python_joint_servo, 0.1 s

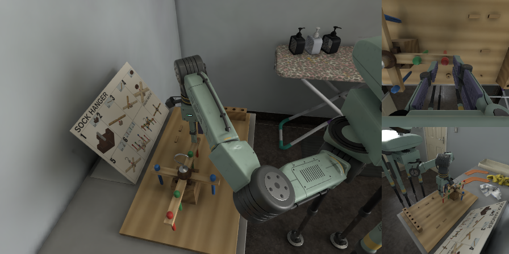R joints -41 110 68 102 -115 -106 123, 655 -115 172, 0 0 -100, -20 -98 0, 32. Torso joints 590. Base. Camera 600 451 757, 9 -71 -70, -100 -4 -9
arm.servo_j([-0.707, 1.919, 1.184, 1.776, -2.005, -1.851, 2.147])
arm.gripper.move(0.032)
torso.move(0.590)
base.move(0.000, 0.000, 0.000)

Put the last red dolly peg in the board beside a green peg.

arm.servo_j([-0.700, 1.964, 1.136, 1.798, -2.072, -1.868, 2.086])
arm.gripper.move(0.050)
